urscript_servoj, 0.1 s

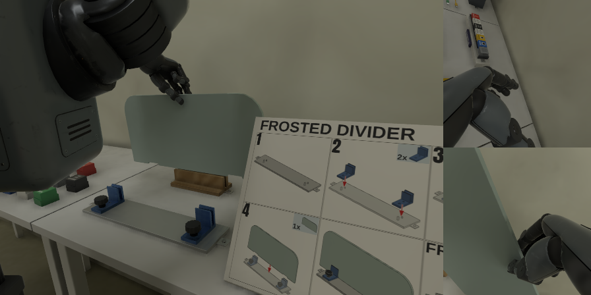R joints 134 61 -120 120 -98 94 -95, 448 -211 282, -16 -55 -82, 91 -40 8, 1, tips 17 38 123, 24 57 125, 6 56 124, -13 42 57. L joints 34 70 -7 129 -122 75 -45, 539 125 373, 54 -75 -38, -63 -66 40, 96, tips 17 13 122, 29 -106 123, 6 -107 125, -18 -107 121. Torso joints 672. Base. Camera -323 -357 363, 96 5 -28, 4 -100 -5
servoj([2.3394, 1.0641, -2.1012, 2.0976, -1.7024, 1.6465, -1.6644]) # right
rq_move(251) # right
set_thumb([0.017, 0.038, 0.123]) # right
set_index([0.024, 0.057, 0.125]) # right
set_middle([0.006, 0.056, 0.124]) # right
set_ring([-0.013, 0.042, 0.057]) # right
servoj([0.5952, 1.2180, -0.1288, 2.2531, -2.1268, 1.3034, -0.7810]) # left
rq_move(0) # left
set_thumb([0.017, 0.013, 0.122]) # left
set_index([0.029, -0.106, 0.123]) # left
set_middle([0.006, -0.107, 0.125]) # left
set_ring([-0.018, -0.107, 0.121]) # left
set_torso([0.672])
set_base([0.000, 0.000, 0.0000])

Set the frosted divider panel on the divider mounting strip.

servoj([2.3712, 1.0327, -2.0598, 2.1790, -1.6392, 1.6905, -1.5706]) # right
rq_move(255) # right
set_thumb([0.022, 0.076, 0.103]) # right
set_index([0.022, 0.038, 0.116]) # right
set_middle([0.006, 0.037, 0.114]) # right
servoj([0.5903, 1.2211, -0.1231, 2.2567, -2.1244, 1.3024, -0.7803]) # left
set_base([0.000, 0.000, -0.0001])
